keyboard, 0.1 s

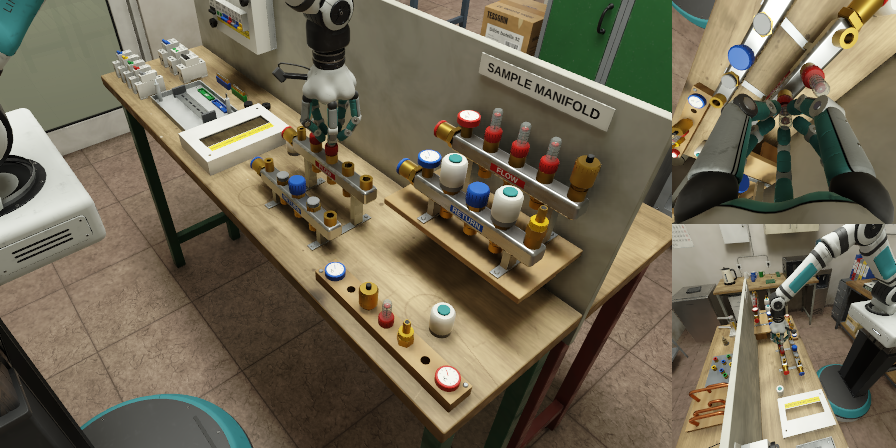R -20 578 903, 0 100 0, 91 0 41, 24, tips 0 -20 147, 19 -6 146, 11 16 147, -12 16 146, -19 -6 146. Base. Camera 768, -1 68 74, 100 2 0

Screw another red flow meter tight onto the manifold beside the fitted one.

> q11 x1
